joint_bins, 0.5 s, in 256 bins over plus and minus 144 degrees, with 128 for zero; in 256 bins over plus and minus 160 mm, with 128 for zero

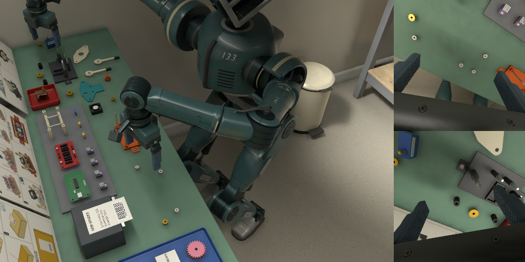R joints -30 114 20 65 -66 88 141, 419 -605 927, 0 0 -100, -40 92 0, 96. L joints 109 28 -89 79 -75 103 -127, 508 134 991, 0 0 -100, 0 -100 0, 110. Torso joints 258. Base. Camera 899 772 1839, -47 -51 -72, -75 66 2

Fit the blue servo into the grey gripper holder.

133 123 121 123 125 128 144 224 128 128 128 128 128 128 128 255 128 128 128 128
